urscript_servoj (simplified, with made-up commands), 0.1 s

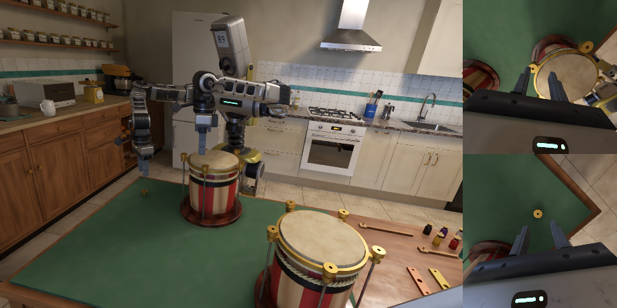R joints 96 36 -109 84 96 -75 74, 510 -193 119, 0 0 -100, -47 -88 0, 42. L joints 108 13 -98 54 106 -97 -20, 561 102 297, 0 0 -100, -87 -49 0, 36. Torso joints 476. Base. Camera 1212 463 572, -87 -34 -36, -40 91 8
right: servoj([1.6730, 0.6241, -1.9020, 1.4595, 1.6841, -1.3077, 1.3002])
right: rq_move(159)
left: servoj([1.8799, 0.2344, -1.7172, 0.9434, 1.8544, -1.6879, -0.3530])
left: rq_move(171)
set_torso([0.476])
set_base([0.000, 0.000, 0.0000])

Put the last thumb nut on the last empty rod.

right: servoj([1.6554, 0.6177, -1.9018, 1.4467, 1.6753, -1.2977, 1.2366])
left: servoj([1.8969, 0.2355, -1.7574, 0.9345, 1.8868, -1.6724, -0.2314])
set_torso([0.474])
set_base([0.000, 0.000, 0.0003])
